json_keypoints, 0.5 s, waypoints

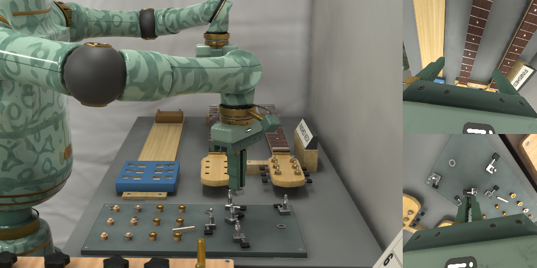R 541 -223 83, 1 -1 -100, -57 -82 0, 8. L 501 252 164, 0 -1 -100, 100 0 0, 110. Base. Camera 502 -1183 469, -3 96 -29, 100 3 -1
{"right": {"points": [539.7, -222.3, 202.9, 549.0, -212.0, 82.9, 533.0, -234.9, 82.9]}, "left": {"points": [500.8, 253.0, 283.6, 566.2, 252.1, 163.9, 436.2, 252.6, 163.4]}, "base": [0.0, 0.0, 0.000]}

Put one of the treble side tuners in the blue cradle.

{"right": {"points": [406.8, -66.1, 191.6, 408.9, -57.1, 71.6, 406.7, -77.1, 71.7]}, "left": {"points": [500.7, 252.9, 283.6, 566.3, 252.0, 163.9, 436.3, 252.5, 163.3]}, "base": [0.0, -0.1, 0.000]}
